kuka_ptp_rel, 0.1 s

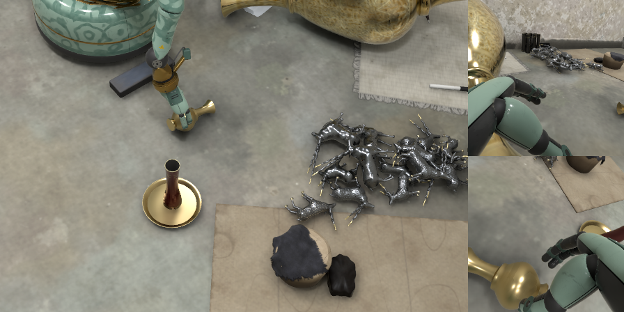R joints 104 20 -26 105 -41 30 75, 332 -347 90, -3 37 -93, 61 -73 -31, 55, tips 13 5 104, 17 73 105, 3 73 105. L joints 95 -3 -9 116 -48 83 52, 333 58 150, -6 -78 -62, -99 11 -5, 81, tips 13 10 103, 18 -89 104, 3 -89 105. Torso joints 12. Camera 624 -1493 1631, -7 56 -83, 97 22 7

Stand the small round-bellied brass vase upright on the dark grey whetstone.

R: PTP_REL {A1 0.09, A2 -4.28, A3 0.44, A4 -0.98, A5 1.53, A6 -4.75, A7 0.27}
R: GRIP(55.4)
